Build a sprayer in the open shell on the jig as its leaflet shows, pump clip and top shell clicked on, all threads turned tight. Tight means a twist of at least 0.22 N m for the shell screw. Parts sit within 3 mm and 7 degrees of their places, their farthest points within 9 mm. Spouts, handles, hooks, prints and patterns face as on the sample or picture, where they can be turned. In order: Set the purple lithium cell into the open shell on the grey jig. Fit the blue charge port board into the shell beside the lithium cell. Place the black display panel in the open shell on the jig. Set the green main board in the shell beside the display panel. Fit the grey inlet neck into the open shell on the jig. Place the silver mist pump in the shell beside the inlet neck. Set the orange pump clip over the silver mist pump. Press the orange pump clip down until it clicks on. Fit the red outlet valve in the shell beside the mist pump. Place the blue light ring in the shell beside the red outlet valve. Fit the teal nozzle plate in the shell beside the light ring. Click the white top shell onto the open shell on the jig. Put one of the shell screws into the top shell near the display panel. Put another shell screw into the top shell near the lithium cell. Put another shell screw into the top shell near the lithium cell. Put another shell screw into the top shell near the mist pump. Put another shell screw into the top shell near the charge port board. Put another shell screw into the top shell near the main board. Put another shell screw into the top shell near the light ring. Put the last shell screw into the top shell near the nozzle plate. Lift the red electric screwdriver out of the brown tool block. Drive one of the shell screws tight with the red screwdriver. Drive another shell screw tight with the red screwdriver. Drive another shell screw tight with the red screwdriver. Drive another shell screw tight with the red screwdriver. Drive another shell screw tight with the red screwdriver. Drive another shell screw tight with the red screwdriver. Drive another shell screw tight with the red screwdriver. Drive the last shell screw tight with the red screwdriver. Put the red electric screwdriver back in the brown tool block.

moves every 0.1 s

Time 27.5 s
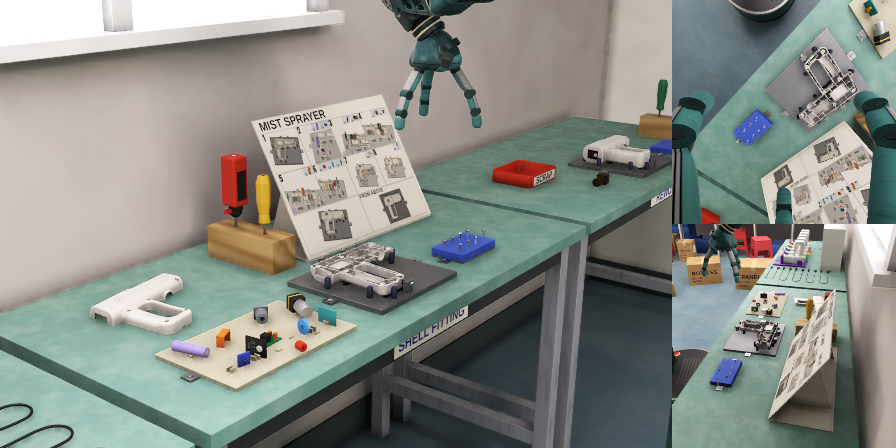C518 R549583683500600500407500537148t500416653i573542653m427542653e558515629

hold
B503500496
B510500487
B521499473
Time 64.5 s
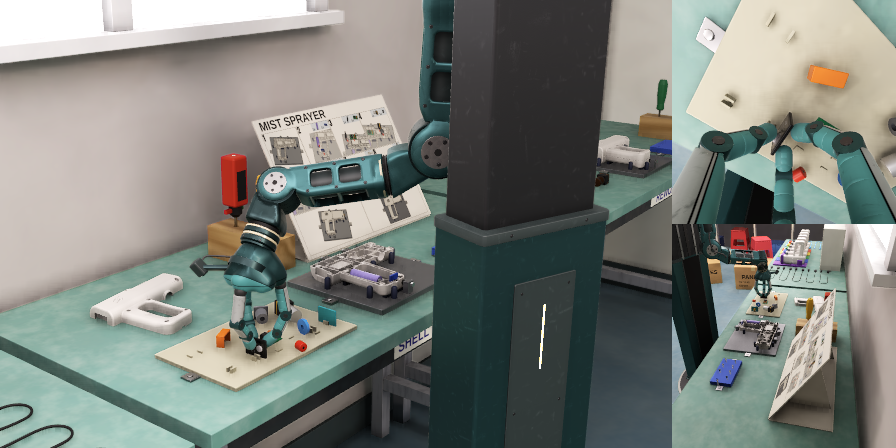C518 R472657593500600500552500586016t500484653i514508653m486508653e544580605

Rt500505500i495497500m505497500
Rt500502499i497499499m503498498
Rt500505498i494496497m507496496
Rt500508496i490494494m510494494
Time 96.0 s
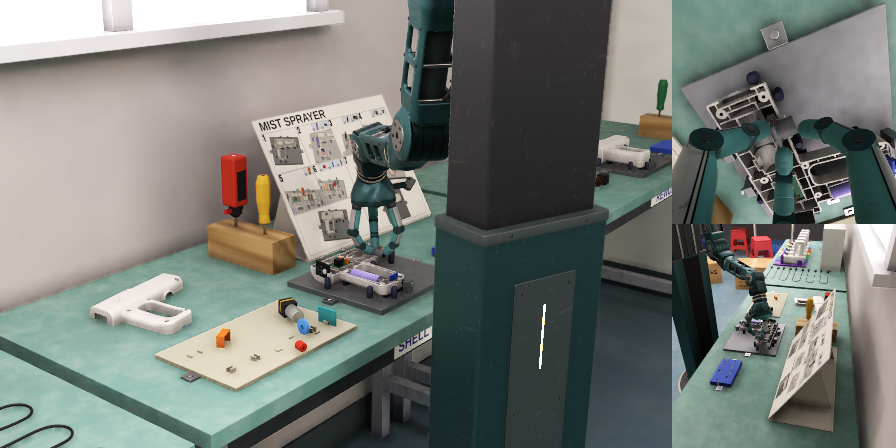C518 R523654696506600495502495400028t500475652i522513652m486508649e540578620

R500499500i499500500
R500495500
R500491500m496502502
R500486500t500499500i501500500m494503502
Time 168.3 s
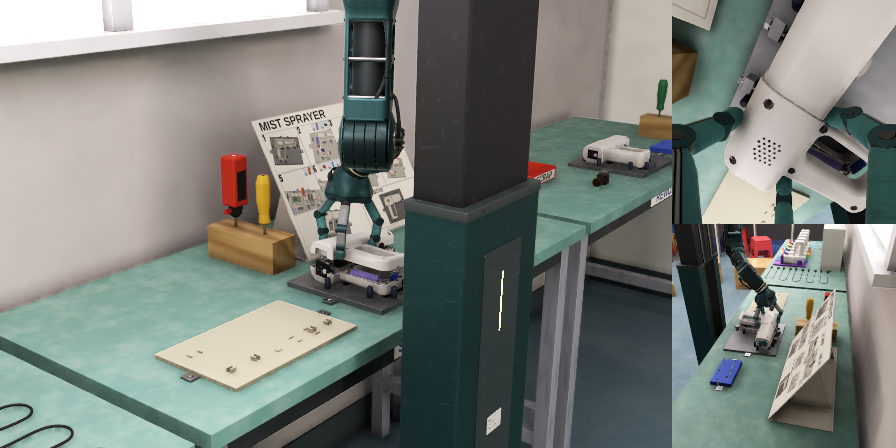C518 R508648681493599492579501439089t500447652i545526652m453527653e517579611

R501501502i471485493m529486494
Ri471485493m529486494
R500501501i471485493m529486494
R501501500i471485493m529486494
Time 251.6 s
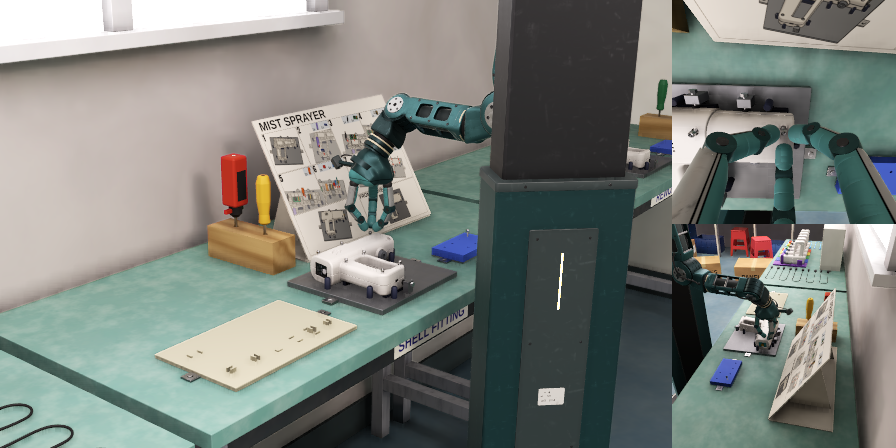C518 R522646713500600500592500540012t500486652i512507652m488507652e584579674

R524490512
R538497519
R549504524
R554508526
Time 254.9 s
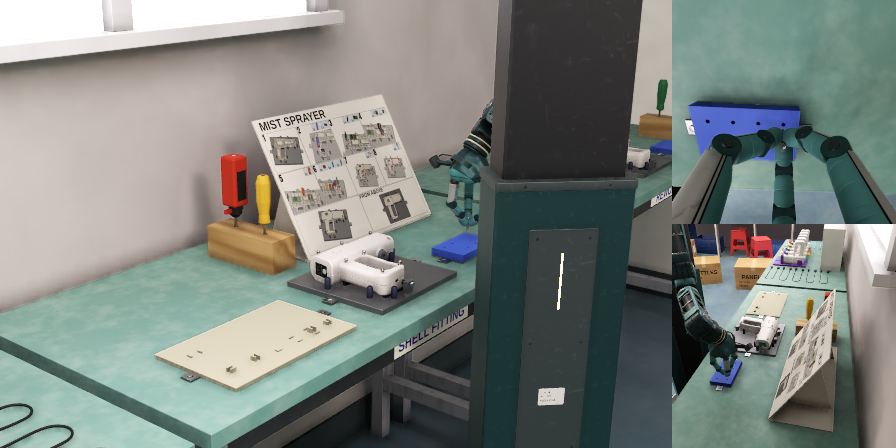C518 R576652742500600500591500542000t500491651i506503652m493504652e590578685

hold
R500500500
hold
hold
R496492497
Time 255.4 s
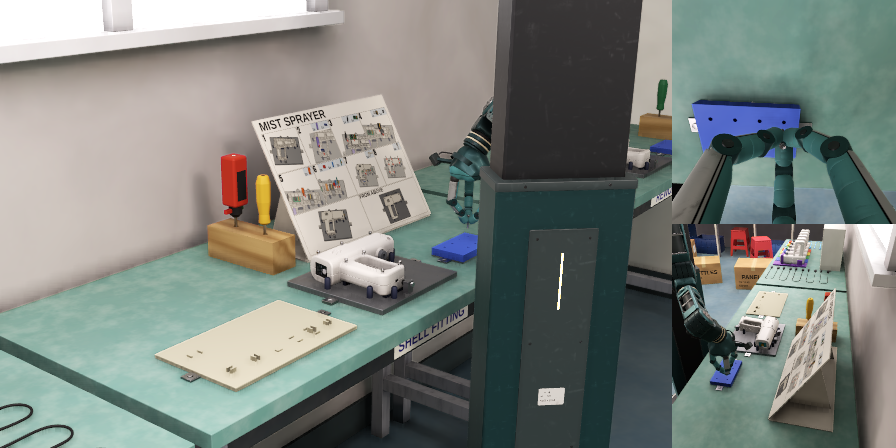C518 R576651742500600500591500542000t500491651i506503652m493504652e590578685

R489484492
R474483481
R460488471
R452491464
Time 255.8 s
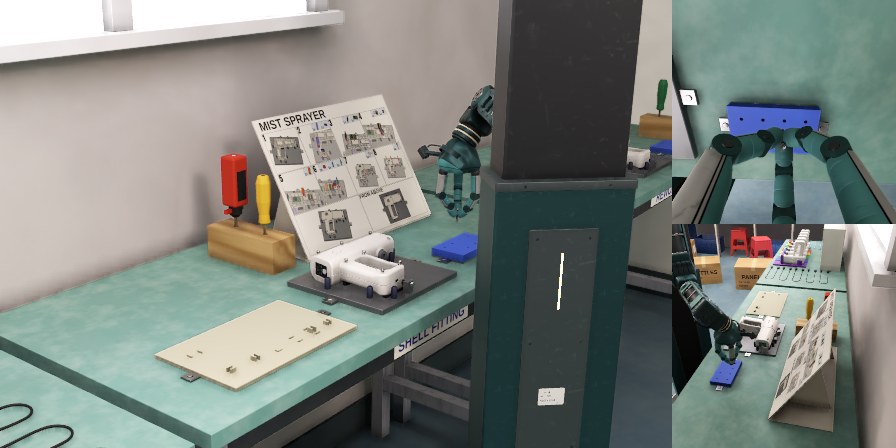C518 R567645735500600500591500542000t500491651i506503652m493504652e589579677

R450492463
R450493463
R450493463500501501500
R450494464
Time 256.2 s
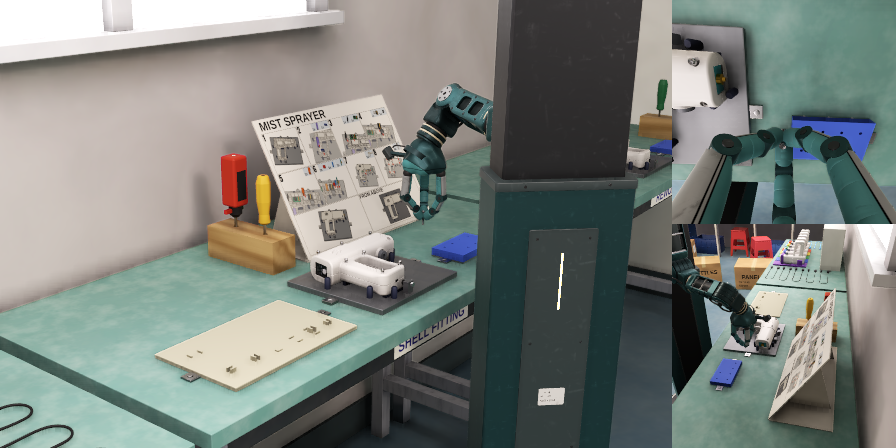C518 R547642719501600500591499542000t500491651i506503652m493504652e591580667

R453496466i495496497m505496497
R462503473i495496497m505496497
R474510481i495496497m505496497
R486512491i495496497m505496497
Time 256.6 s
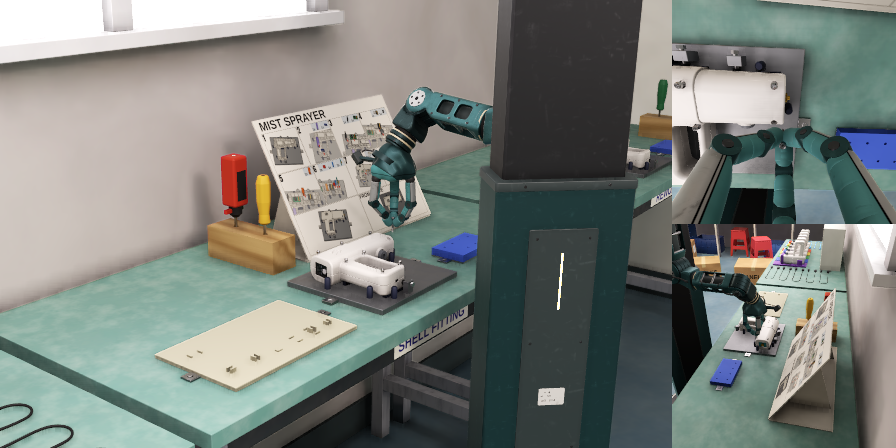C518 R532643707501600500591499541000t500491651i506503652m493504652e592580666

R495510498i495496497m505496497
R500507501i495496497m505496497
R501505500i495496497m505496497
R500504500i495496497m505496497
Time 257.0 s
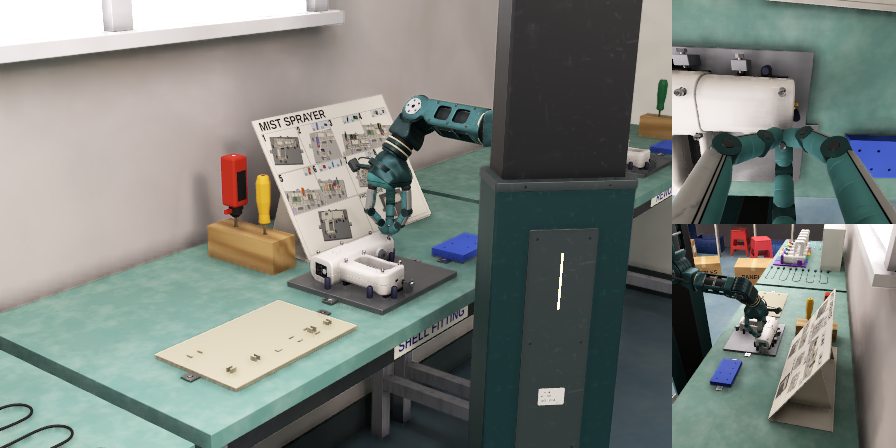C518 R530646706500600500591500541000t500491651i506503652m493504652e592580667

R500504500i495496497m505496498
Rt500505498i495496497m505495498
R500501500i495496497m505495497
Ri495496497m505495497
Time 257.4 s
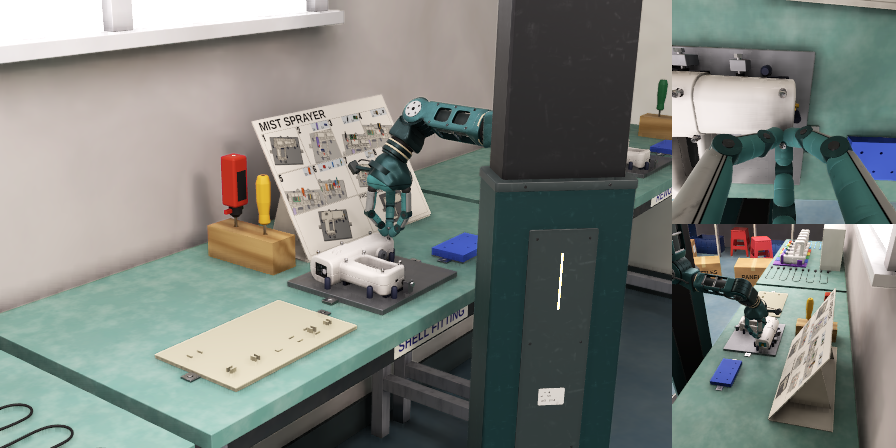C518 R530647706500600500591500541000t500491652i506503652m493504652e592580667

Ri494496497m505495497
Rt500503499i496497498m504496498
Rt500501499i499499499m501499499
Rt500499500i501500500m499500500
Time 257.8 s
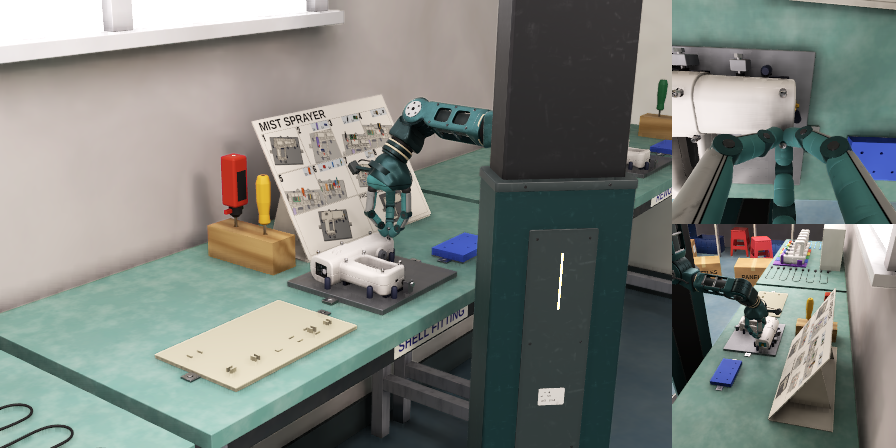C518 R530647706500600500591500541000t500491652i506504652m493504653e592580667

Rt500499500i501501500m499501500
Rt500498500i502501500m498501500
Rt500498500m498501500
Rt500497500i503502500m497502500
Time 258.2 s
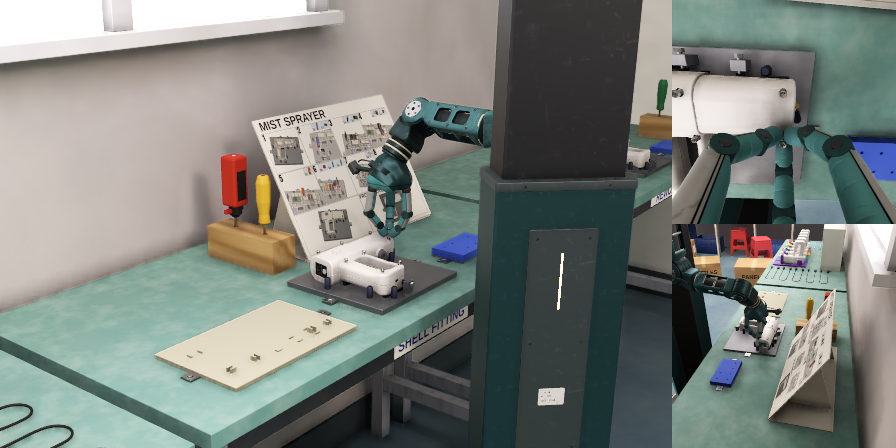C518 R530647706500600500591500541004t500488652i508505652m491505653e592580667

Ri504502500m497502500
Rt500498500i504502500
Rm498501500
hold
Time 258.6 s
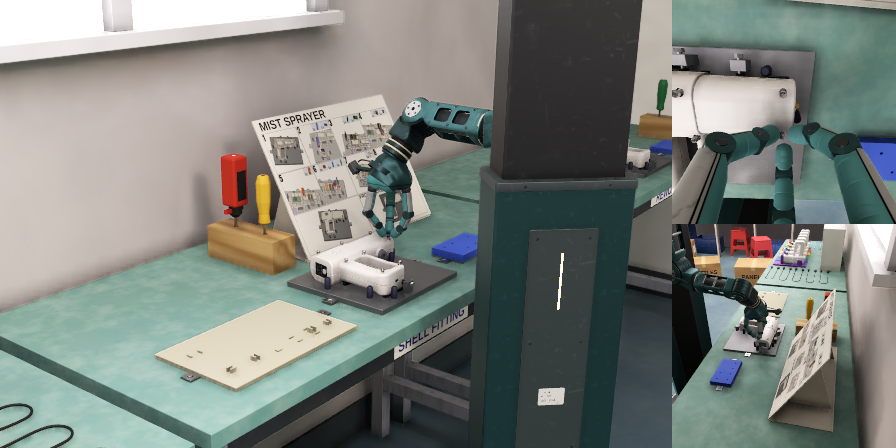C518 R530647706500600500591500541012t500486652i512507652m488507652e592580667

R500497500
R500493500
R500488500
R500487500
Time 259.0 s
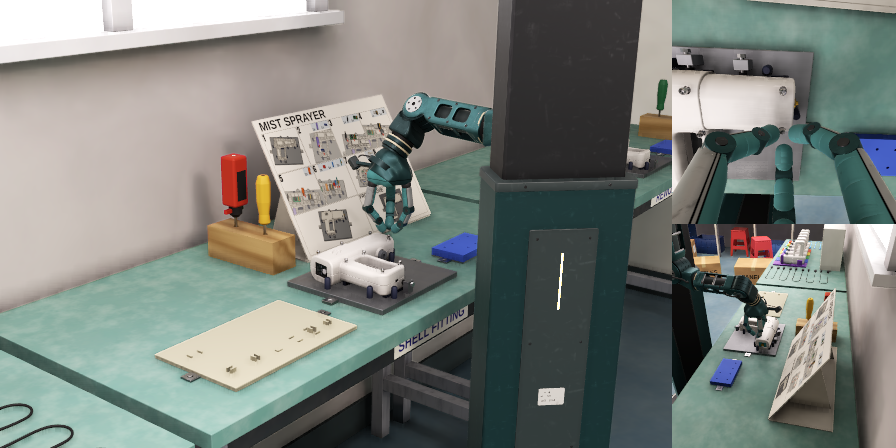C518 R530644706500600500591500541012t500486652i512507652m487507652e592580667

R500491500
hold
hold
hold
B501500503
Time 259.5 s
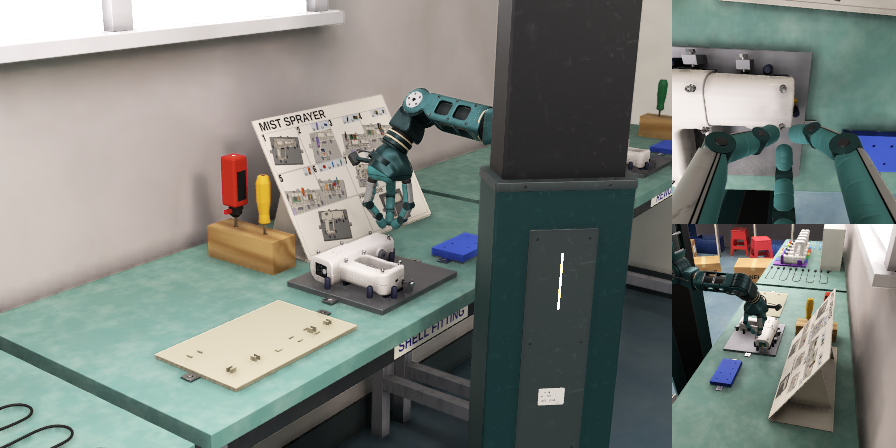C518 R530643706500600500591500541012t500486652i512507652m487507652e592580666

B504500512
B507500526
B511500538
R499500501 B515501549
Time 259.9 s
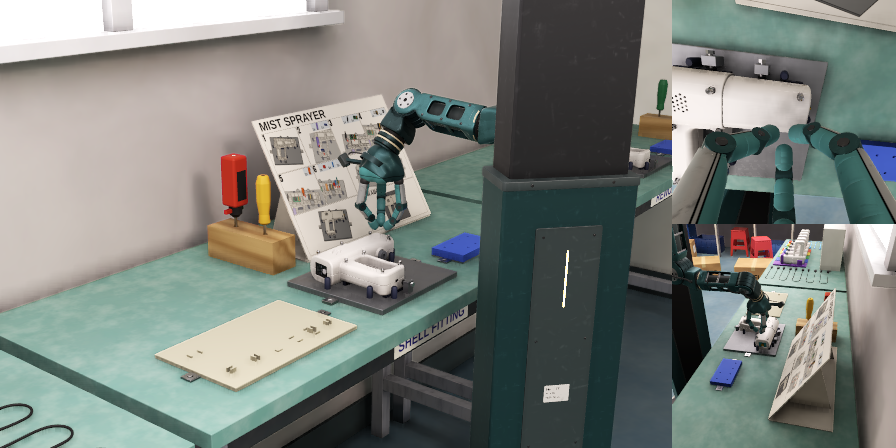C518 R525642703500600500587500550012t500486652i512507652m487507652e591580669

B518501558
B519501564
B520501569
R500500499 B521501574
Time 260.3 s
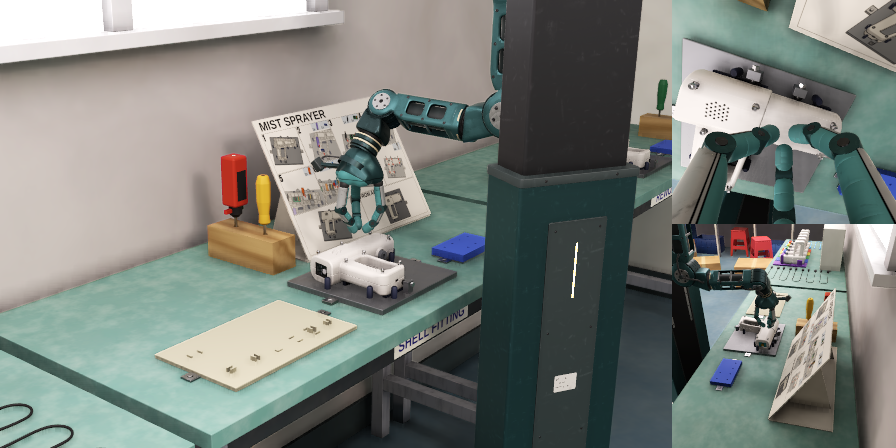C518 R513642697500600500575500566012t500486652i512507652m487507652e585580676

B522501574
B521501572
B519501567
B516501560
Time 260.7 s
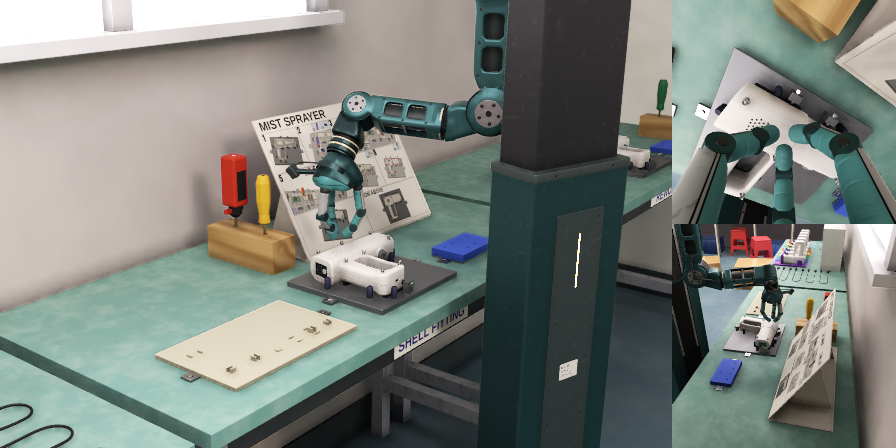C518 R503643688500600500560500580012t500486652i512507652m487507652e578580683

B514501551
B511500541
B507500528
B503500515
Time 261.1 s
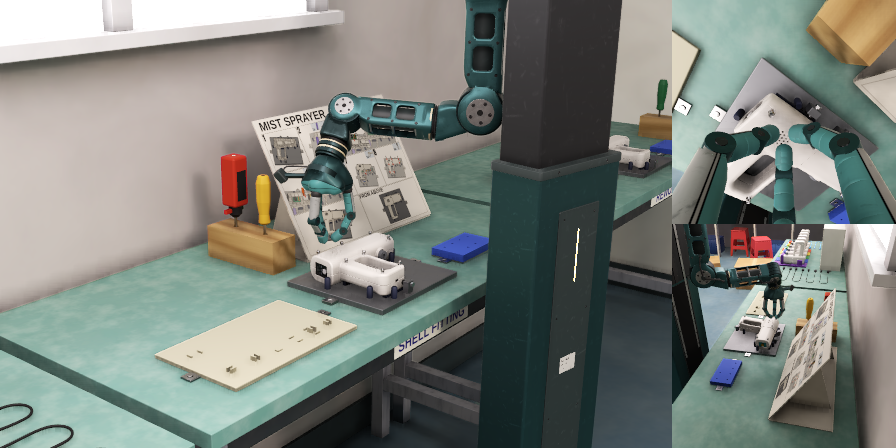C518 R499643683500600500551500586012t500486652i512507652m487507652e573580686

R501500501
hold
hold
hold
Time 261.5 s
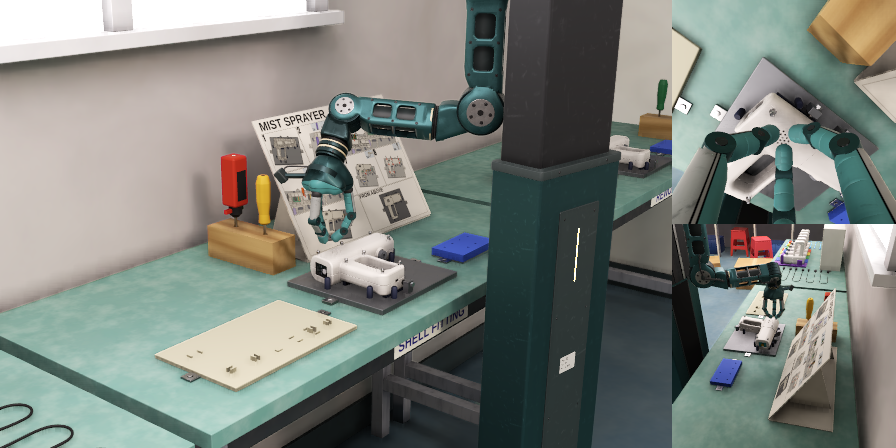C518 R499642683500600500551500586012t500486652i512507652m487507652e573580686

R499500500
hold
hold
hold
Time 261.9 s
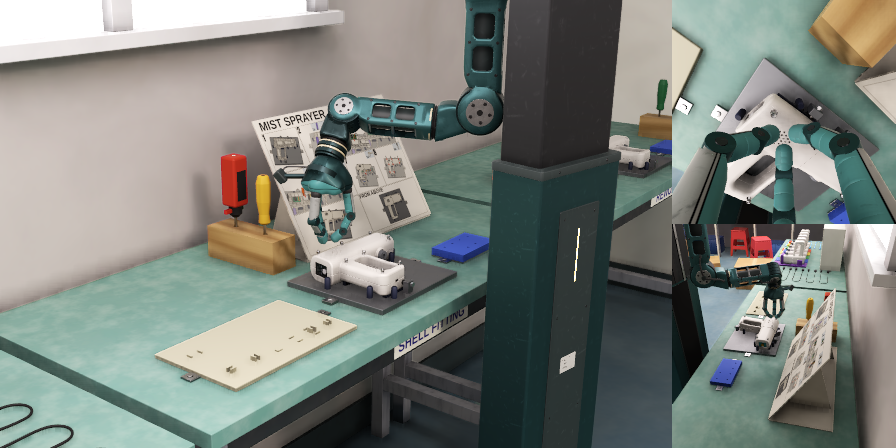C518 R499643682500600500550500586012t500486652i512507652m487507652e572580686

R498488501t500495500i504502500m496502500
R496475503500501500500t500490500i509505500m492505500
R492459506t500485500i513507500m487507500
R490448508500502500500t500484500i515509500m485509500
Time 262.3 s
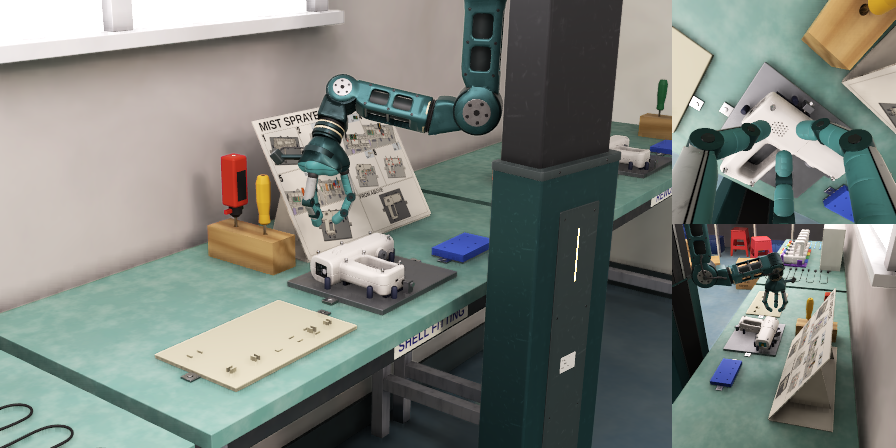C518 R496630684500600500551500586036t500473652i522513652m478513652e571580686

R485442511500502500500t500483500i516509500m484509500
R481442514500503499500t500485500i515508500m485508500
R473448520500503499500
R465457525500503499500
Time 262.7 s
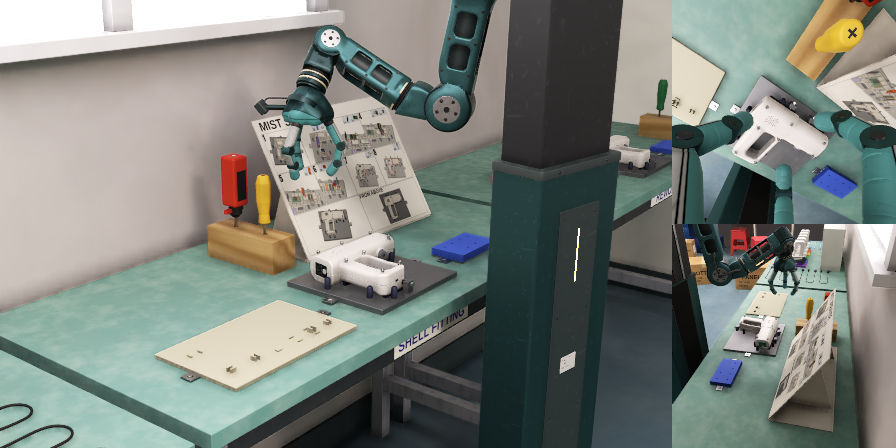C518 R487608690500600500555500584072t500456652i538522652m462522652e558579689

R457471531500503500500
R451482535500503500500
R449492537500503500500
R449498537500503500500
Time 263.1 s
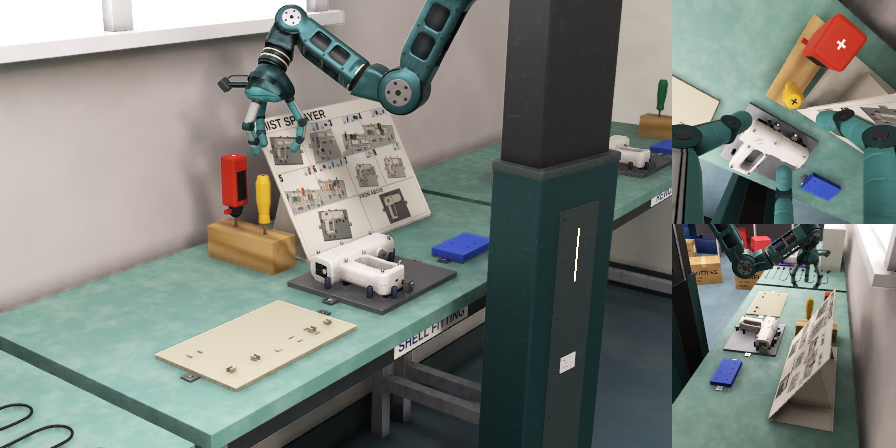C518 R467601704500600499558500581073t500455652i539523652m461523652e536572697

R452503536501503500500
R456505533501502501500
R465507525
R476508517500501501500
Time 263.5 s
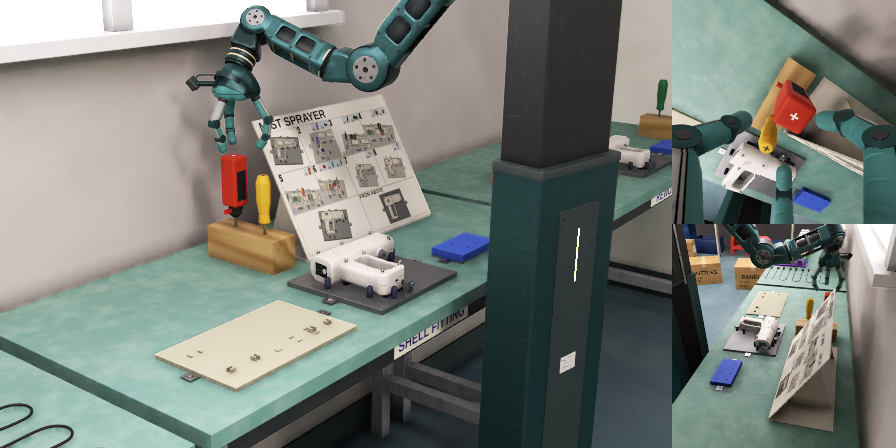C518 R451603716501600500560500580074t500455652i539523652m461523652e521563705

R488506509
R496502503
hold
hold
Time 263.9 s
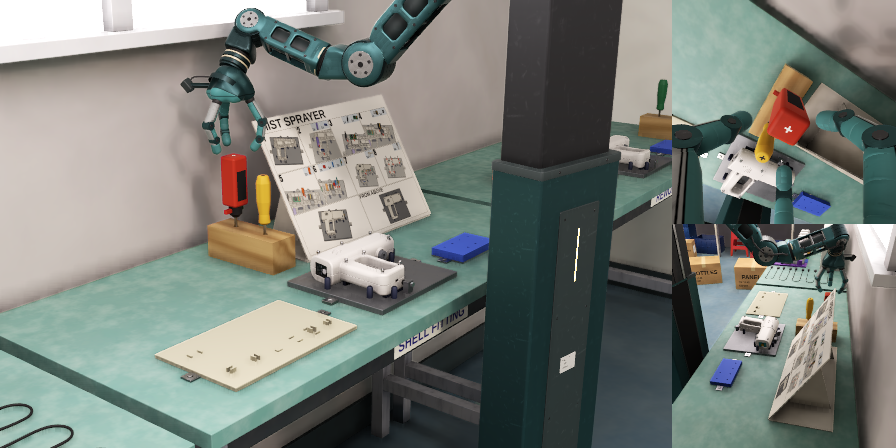C518 R449604717500600500561500579074t500455652i539523652m461523652e519560707

R500512502
R500525505
R501541505
R500550503
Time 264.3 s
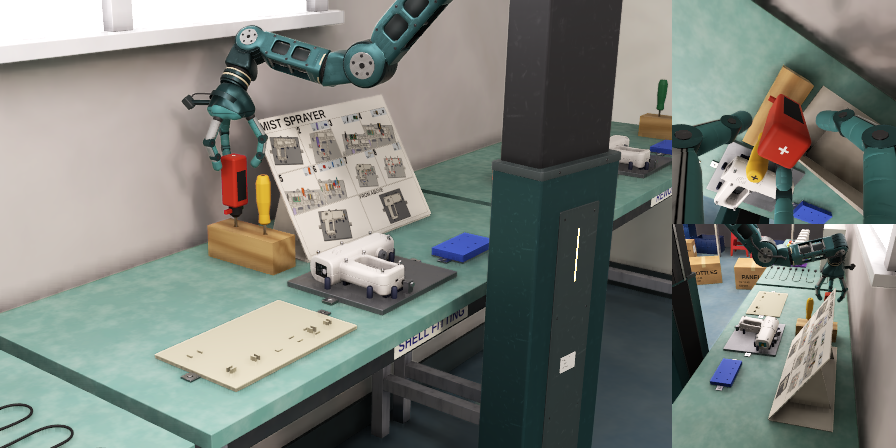C518 R449616718501600499561500579074t500455652i539523652m461523652e520561707

R501552500
R500544500
R500531499
R499519500
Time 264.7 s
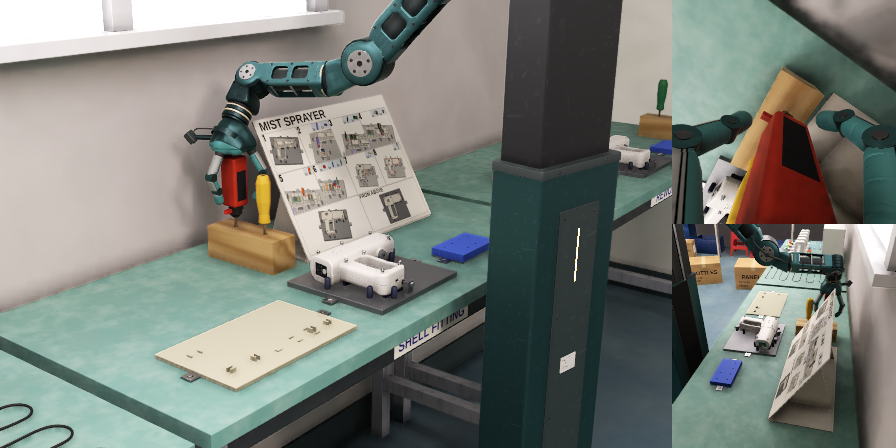C518 R449633718501600500561500579074t500455652i539523652m461523652e519560708

R500509500
hold
hold
hold
Rt500505500i496498500m504498500
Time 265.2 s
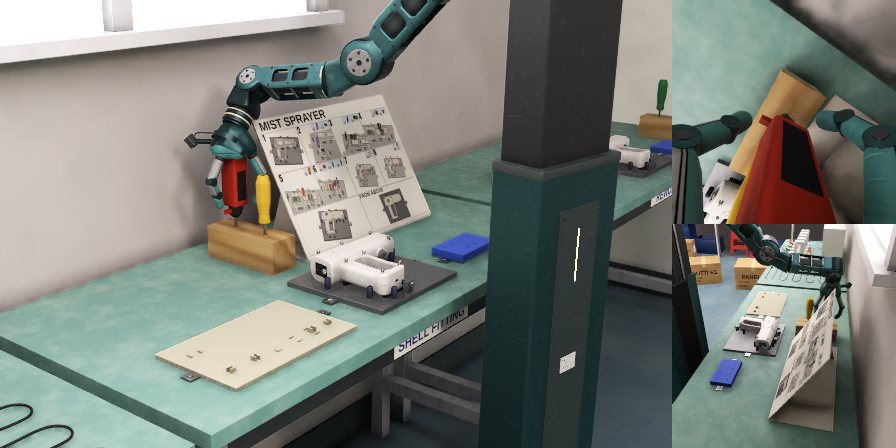C518 R449634719500600500561500579074t500455652i539523652m461523652e518560708

hold
Ri496498500m504498500
Rt500504500i496498500m504498500
Rt500504500i496498500m504498500
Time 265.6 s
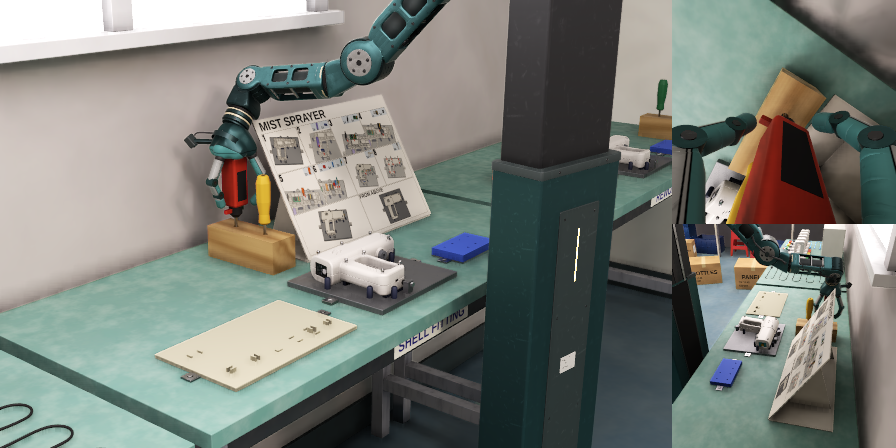C518 R449634719500600500561500579063t500461652i535520652m465520652e518560708

Rt500504500i496498500m504497500
Rt500504500i496498500m504497500
Rt500504500i496498500m504497500
Rt500504500i496498500m504498500
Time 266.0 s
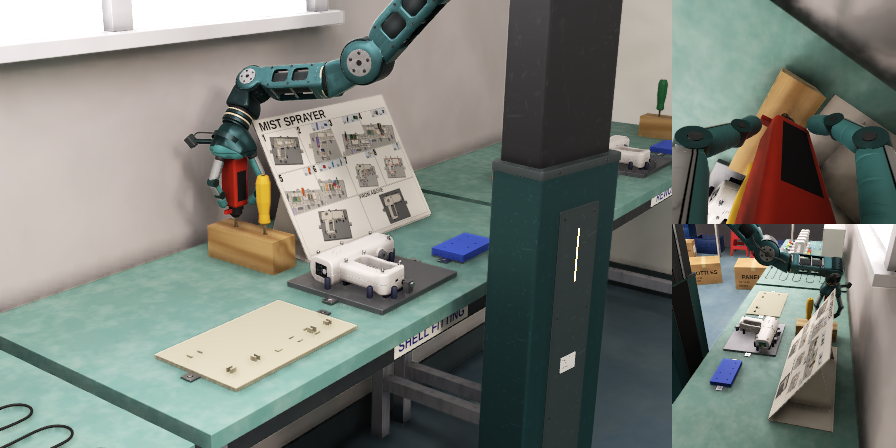C518 R449634718500600500561500579052t500466652i530517652m470517652e518560708

Rt500504500i496498500m504498500
Rt500504500i496498500m504497500
Rt500504500i501500500m501500500
Rt500504501
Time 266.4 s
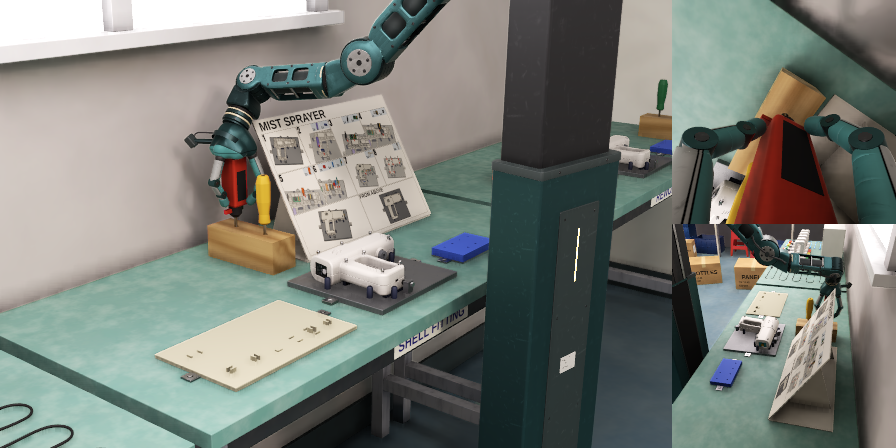C518 R449634719500600500561500579046t500471652i528516653m472516653e518560708

Rt500504501
Rt500505498i491495497m510494497
R500500500t500516492i475486489m525485488
Rt500526485i464479478m537479476
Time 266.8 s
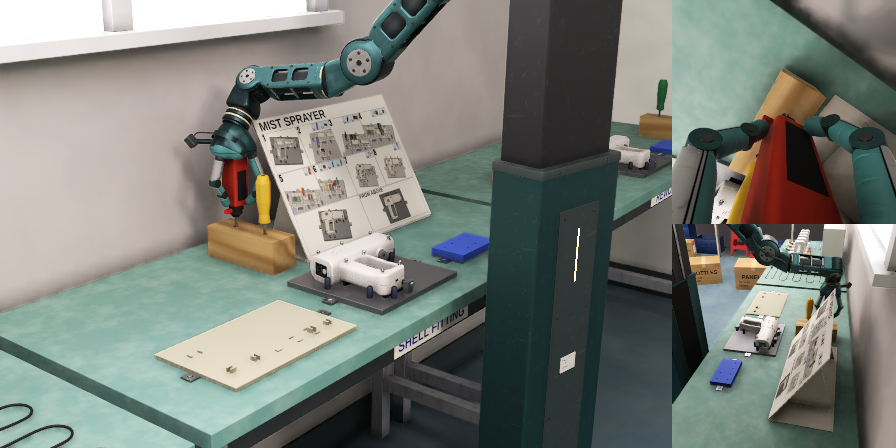C518 R449634718500600500561500579041t500475652i527516652m474515652e518560708

Rt500527484i462478475m538478473
Rt500526485m538478474
Rt500525486
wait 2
R500496500
R500491500
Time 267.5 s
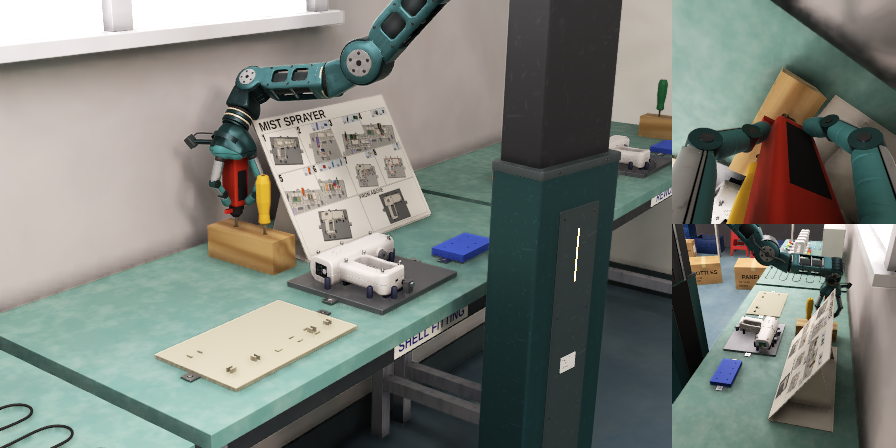C518 R449634718500600500561500579039t500477650i526515651m475515652e518560708

R500483500
R500474500
R500463500
R500456500i462480476m538479475
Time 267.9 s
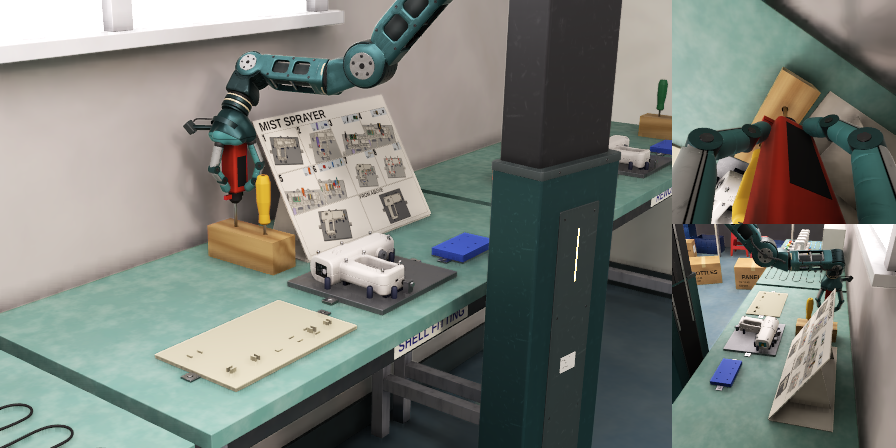C518 R449624718500600500561500579039t500477650i526515651m475515652e520561707

R501459500i462480476m538479475
R501468500i462480476m538479475
R500480500i462480476m538479475
Ri462480476m538479475
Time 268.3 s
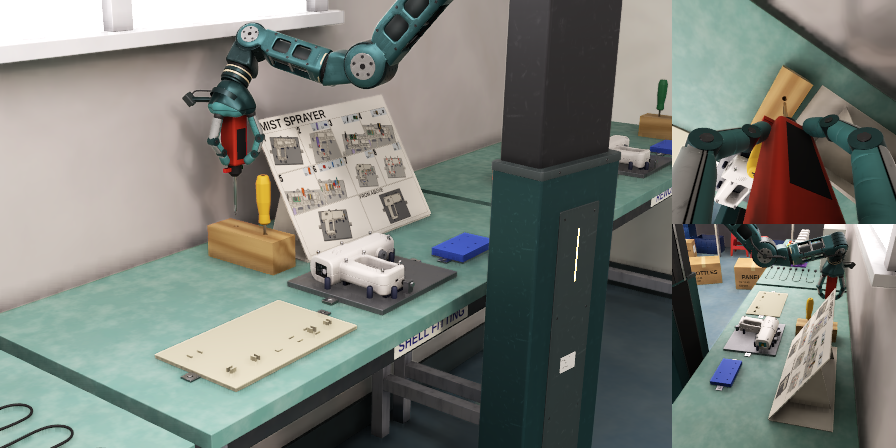C518 R449611718500600500561500579039t500477650i526515652m475515652e520561707

R500497500i462480476m538479475
Ri462480476m538479475
Ri462480476m538479475
Ri461480475m538479474 B497500504
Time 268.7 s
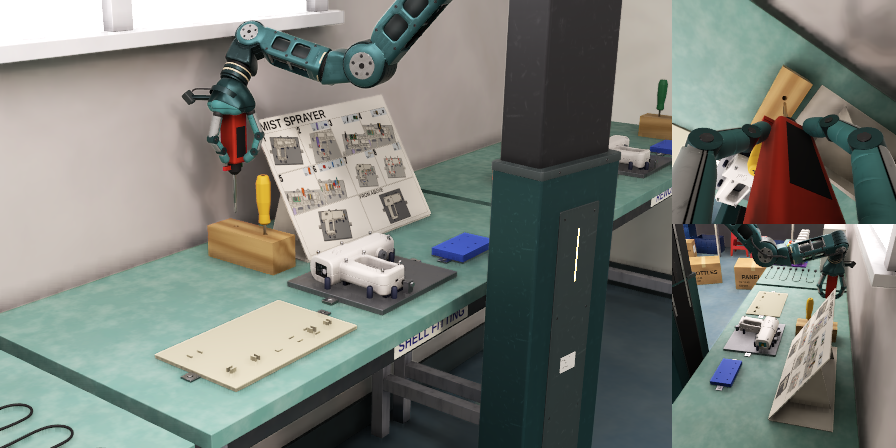C518 R449611718500600500561500579039t500477650i526515652m475515652e520561707

Ri461481475m538479474 B489500517
Ri461481476m538479475 B477499536
R501497496i461481476m538480475 B465498554
Ri461481475m538480474 B457498565
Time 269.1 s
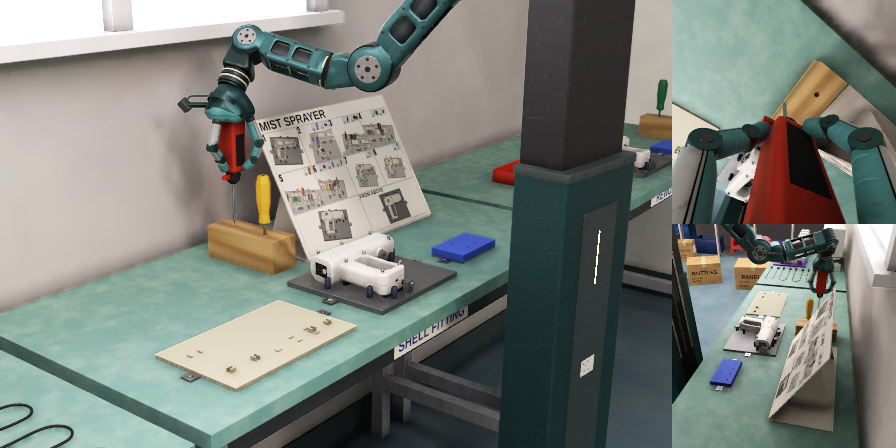C518 R451611697501600499552500585039t500477650i526515652m475515652e522561696

R503496494i461481475m538480474 B454497568
Ri461481476m538480475 B456497567
R501499501i461481476m538480475 B462498559
R499500504500500500500i461481475m538480474 B471498544
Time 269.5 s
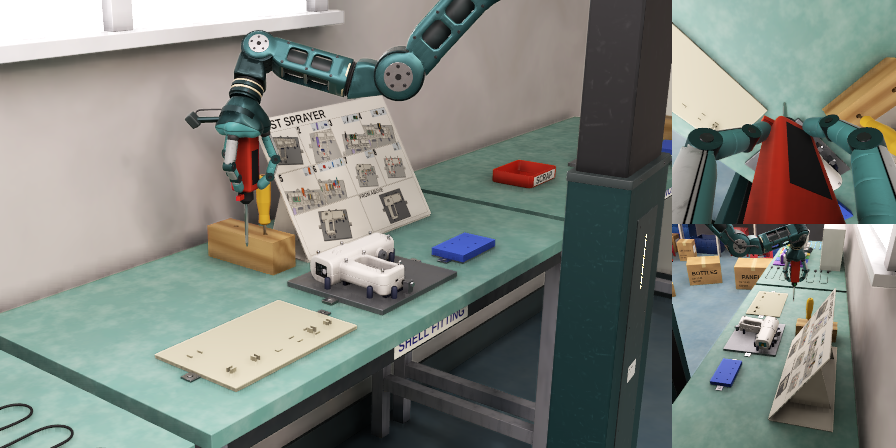C518 R462611660500600500536500593039t500477650i526515652m475515652e532561672

Ri461481475m539480474 B483499526
R498500504i461482475m539480474
R498500504i461482475m539480474
Ri461482475m539480474
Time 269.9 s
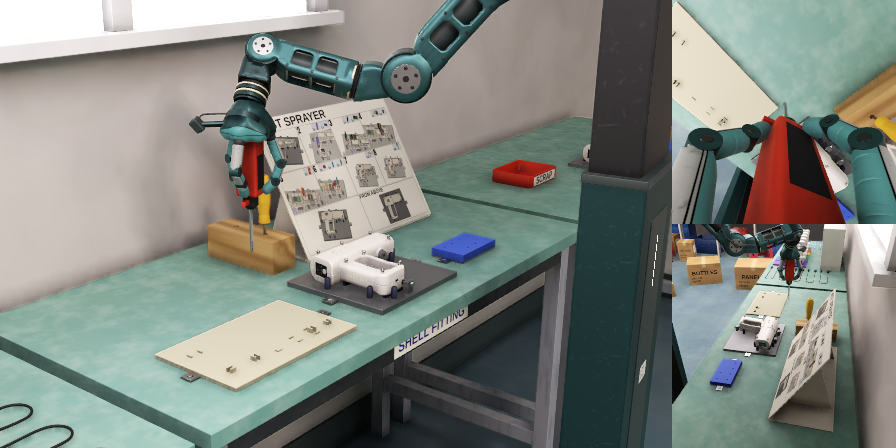C518 R464611655500600500533500594039t500477650i526515651m475515652e535561666

Rt500524487i461482475m539480474
Ri461482475m539480474
Ri460482475m539480474
Ri460482475m539480474
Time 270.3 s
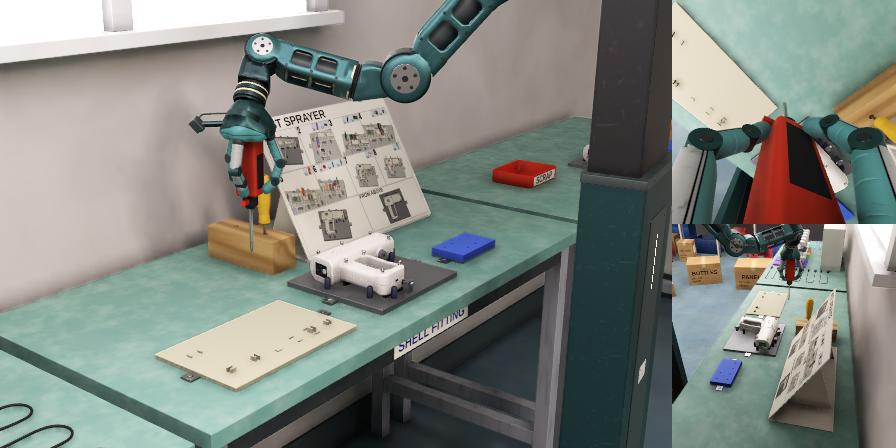C518 R464611655500600500533500594039t500477650i526515651m475515652e535561667

Ri460482475m539480474
Ri460482475m539480474
Ri460482475m539480474
R502498501i460482475m539480474
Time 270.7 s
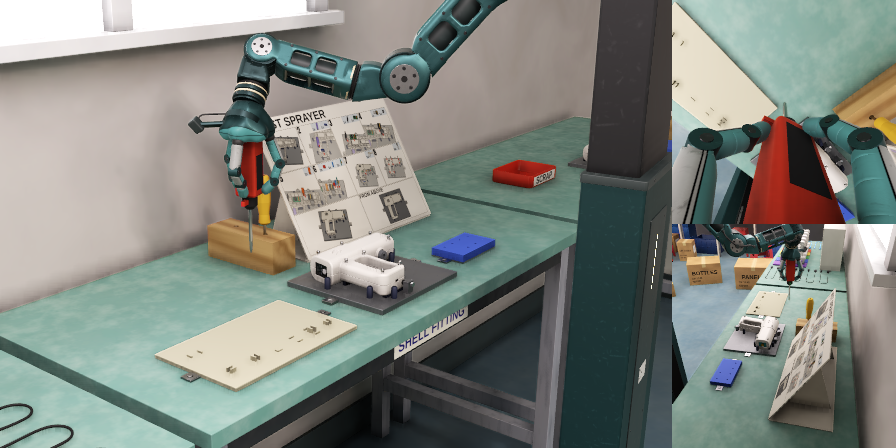C518 R464611656500600500533500594039t500477650i526515651m475515652e535561667

R508498504i460482475m539480474
R515499510i460482475m539480474
R526500519i460482475m539480474
R535500527i460482475m539480474
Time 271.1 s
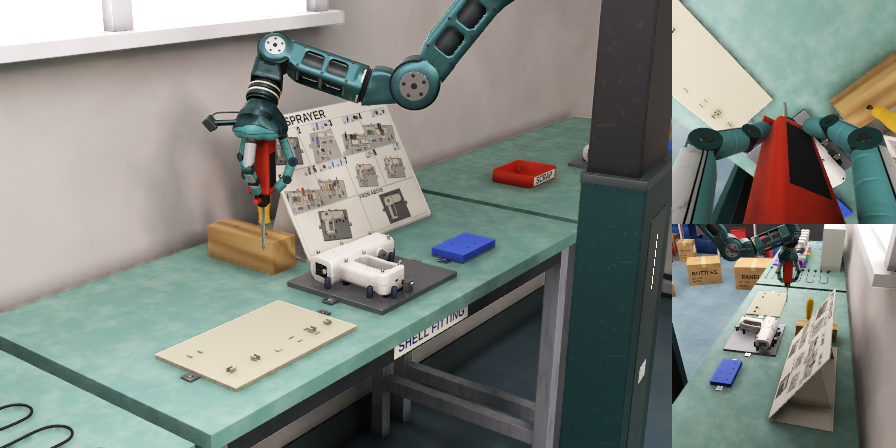C518 R471611661500600500533500594039t500477650i526515651m475515652e540564668

R542501532499501499500i460483475m539480474
R544501533i460483475m539480474
R541501530i460483475m539480474
R536501526i460483475m540480474
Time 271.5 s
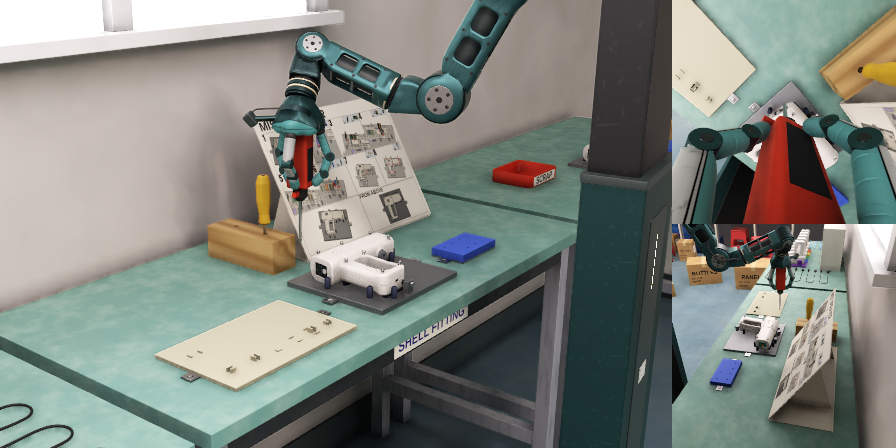C518 R488612674500600499534501594039t500477650i526515651m475515652e553572672

R526504519i460483475m540480474
R516507512i460483475m540480474
R507506506t500523488i460483475m540480474
Ri460483475m540480473
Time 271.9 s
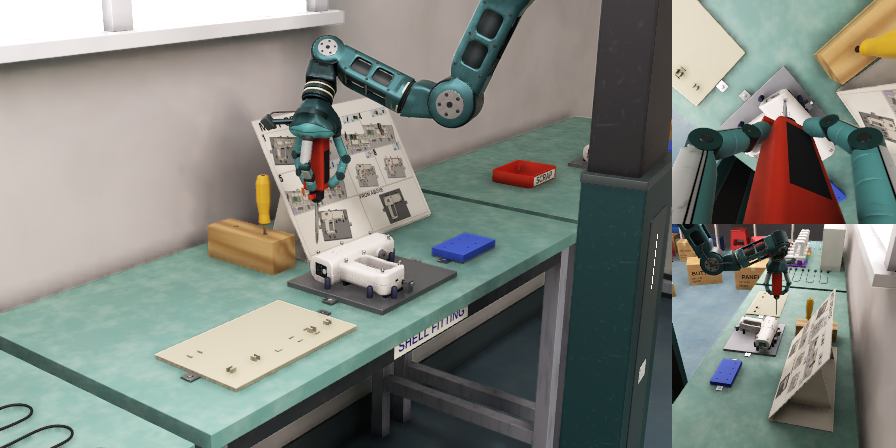C518 R494614679501600499534501594039t500477651i526515651m475515652e559574673

Ri460483475m540480473
Ri460483475m540480473
Ri460483475m540480473
R501501499501500500500i460483475m540480473
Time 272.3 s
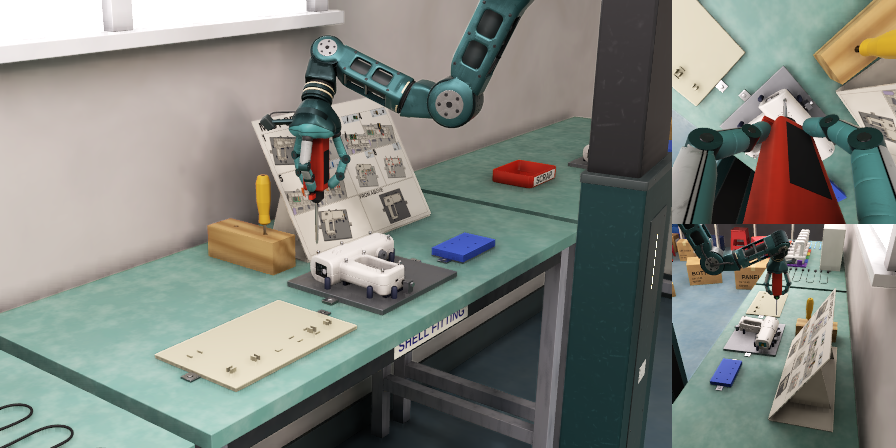C518 R494615679501600499534500594039t500477651i526515651m475515652e559574673

R502504498502500500500i460483475m540480473
R502505498i460483475m540480473
R501504499i460483475m540480473
R501503500i460483475m540480473
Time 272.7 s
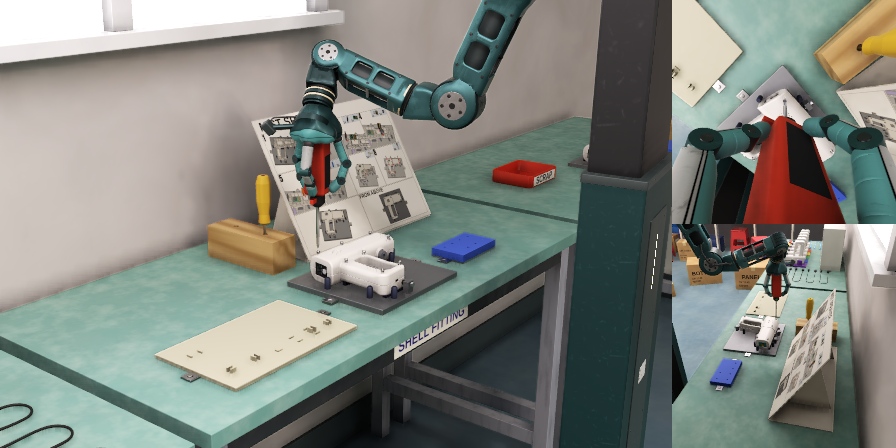C518 R494617678501600501534499594039t500477651i526515651m475515652e560574673

R501503500i459483474m540480472
R500503500i459483474m540480472
R500503500i459483474m540480472
R500502500i459483474m540480472
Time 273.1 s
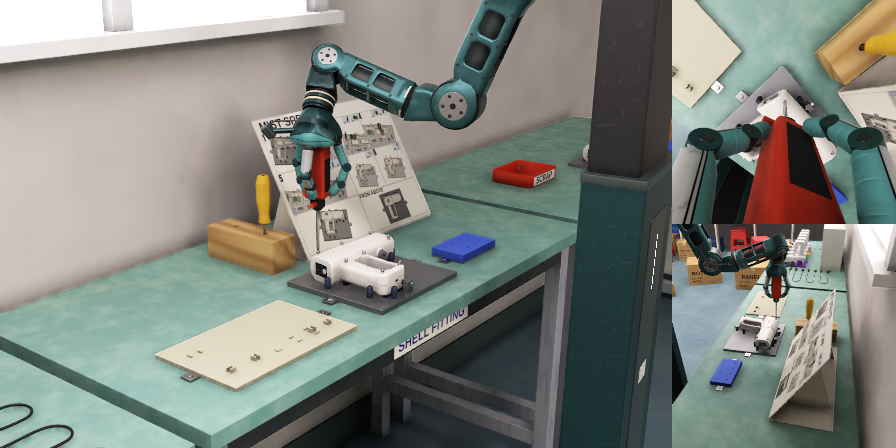C518 R494619679501600501534499594039t500477651i526515651m475515652e560574672

R501503500i459483474m540480472
R500504500i459483474m541480472
R500506500i459484474m541480472
R500507500i459484475m540480473
